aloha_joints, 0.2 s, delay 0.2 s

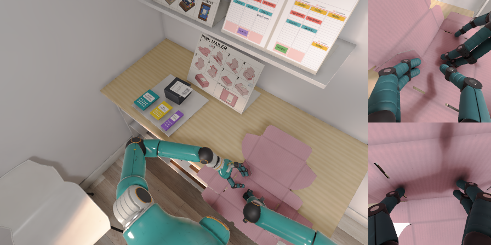R joints 78 39 -85 121 35 -85 15, 422 -48 21, 49 3 -87, 1 100 4, 101, tips 0 -60 145, 12 60 145, -12 57 147. L joints 47 58 -51 114 70 -38 79, 452 65 49, 29 -70 -65, -92 -40 2, 38, tips 0 29 145, 12 -25 146, -12 -27 146. Torso joints 461. Base. Camera 33 -82 1190, 36 42 -84, 66 -75 -9
[0.824, 1.008, -0.898, 1.987, 1.218, -0.655, 1.378, 0.30, 0.000, 0.029, 0.145, 0.012, -0.025, 0.146, -0.012, -0.027, 0.146, 1.366, 0.688, -1.490, 2.108, 0.617, -1.488, 0.268, 0.80, 0.000, -0.060, 0.145, 0.012, 0.060, 0.145, -0.012, 0.057, 0.147, 0.461, 0.000, 0.000, 0.000]

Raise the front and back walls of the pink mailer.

[0.856, 0.999, -0.903, 1.982, 1.191, -0.674, 1.393, 0.31, 0.000, 0.030, 0.145, 0.012, -0.027, 0.147, -0.012, -0.028, 0.147, 1.382, 0.682, -1.445, 1.987, 0.830, -1.429, 0.146, 0.79, 0.000, -0.058, 0.145, 0.012, 0.060, 0.147, -0.012, 0.057, 0.147, 0.460, 0.000, 0.000, 0.000]
